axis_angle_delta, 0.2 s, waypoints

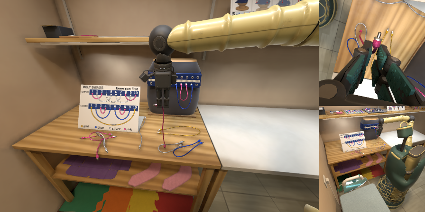R 560 -96 1078, 14 -4 -99, 98 -16 15, 11. Head -9 28. Camera 140 -14 1290, 87 -14 -47, -16 -99 0

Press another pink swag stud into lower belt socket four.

position: 0.8 -0.2 1.0; rotation: 0.12 -0.27 -0.96 22.0; gripper: 0.0
